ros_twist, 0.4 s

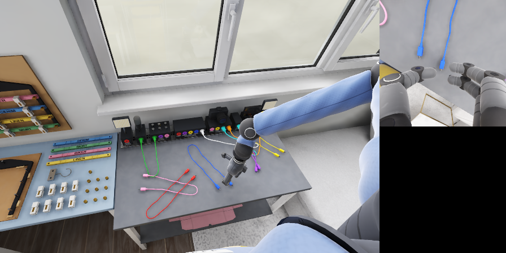R 489 -328 62, 0 -1 -100, 52 -86 1, 24, tips 0 -25 158, 15 22 160, -15 22 159. Base. Head -16 49. Camera 131 37 961, 63 -21 -75, -28 -96 3

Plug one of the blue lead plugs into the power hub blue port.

twist: {linear: {x: 0.012, y: 0.006, z: -0.102}, angular: {x: 0.00, y: 0.00, z: -0.22}}
gripper: {position: 0.025}
thumb: {thumb_x: 0.000, thumb_y: 0.002, thumb_z: 0.001}
index: {index_x: 0.000, index_y: 0.000, index_z: 0.000}
middle: {middle_x: 0.000, middle_y: 0.000, middle_z: 0.000}
cmd_vel: {linear: {x: 0.000, y: 0.000}, angular: {z: 0.000}}
head: {pan: 0.00, tilt: 0.00}
